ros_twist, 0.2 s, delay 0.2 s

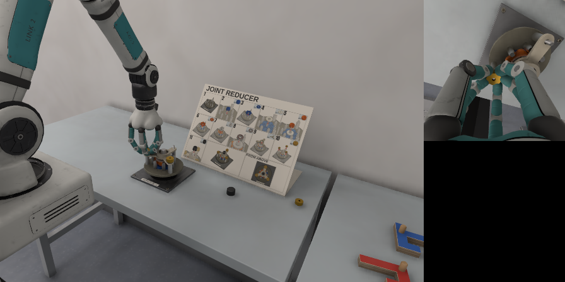R 494 38 95, 0 0 -100, -52 -86 0, 18, tips 0 -17 146, 15 -6 145, 13 10 145, -5 17 145, -18 -4 146. Base. Camera -175 -571 565, 79 43 -43, 50 -86 5

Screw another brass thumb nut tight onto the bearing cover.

twist: {linear: {x: -0.002, y: 0.001, z: 0.002}, angular: {x: 0.00, y: 0.00, z: 0.00}}
gripper: {position: 0.021}
thumb: {thumb_x: 0.000, thumb_y: -0.008, thumb_z: 0.003}
index: {index_x: 0.015, index_y: -0.010, index_z: 0.001}
middle: {middle_x: 0.015, middle_y: 0.012, middle_z: 0.002}
ring: {ring_x: -0.004, ring_y: 0.018, ring_z: 0.002}
little: {little_x: -0.016, little_y: 0.001, little_z: 0.001}
cmd_vel: {linear: {x: 0.000, y: 0.000}, angular: {z: 0.00}}
